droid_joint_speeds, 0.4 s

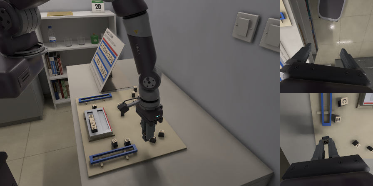R joints 104 54 24 86 -1 16 -39, -40 -577 902, 0 0 -100, 90 44 0, 17. L joints -35 23 34 100 0 24 35, 349 -16 1031, 0 0 -100, 0 100 0, 94. Torso joints 861. Base. Camera -559 -495 1381, 86 -8 -51, -9 -100 2

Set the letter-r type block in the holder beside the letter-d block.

[-0.35, -0.43, 0.43, 0.70, 0.03, -0.71, -0.03, 0.87, 0.00, 0.00, 0.00, 0.00, 0.00, 0.00, 0.00, 0.00, 0.001, 0.000, 0.000, 0.000]
